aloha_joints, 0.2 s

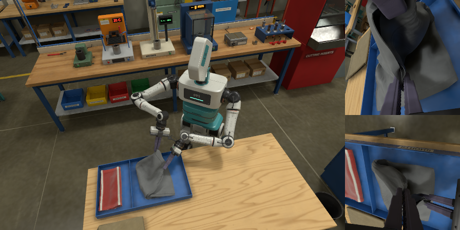R joints 82 36 -80 110 -121 91 36, 533 -138 177, 46 -4 -89, -51 81 -29, 3. L joints 45 12 -73 95 -1 -68 14, 578 -52 74, 79 -23 -56, -59 -51 -62, 7. Torso joints 401. Base. Camera 1241 411 1386, -62 -35 -70, -45 89 -4
[0.791, 0.216, -1.267, 1.664, -0.022, -1.187, 0.248, 0.05, 1.423, 0.629, -1.390, 1.922, -2.115, 1.587, 0.622, 0.03, 0.401, 0.000, 0.000, 0.000]

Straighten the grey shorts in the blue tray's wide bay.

[0.833, 0.231, -1.288, 1.666, 0.013, -1.176, 0.169, 0.05, 1.422, 0.644, -1.379, 1.919, -2.103, 1.573, 0.608, 0.00, 0.401, 0.000, 0.000, 0.000]
